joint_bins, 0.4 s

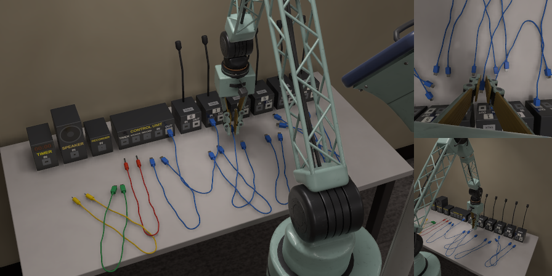R joints 94 34 123 1 23 6, -8 -622 79, 0 0 -100, 98 -18 0, 14. Torso joints 52. Base. Camera 625 729 1317, -28 -70 -65, -93 37 0

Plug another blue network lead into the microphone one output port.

128 143 103 126 139 98 0 128 128 128 128
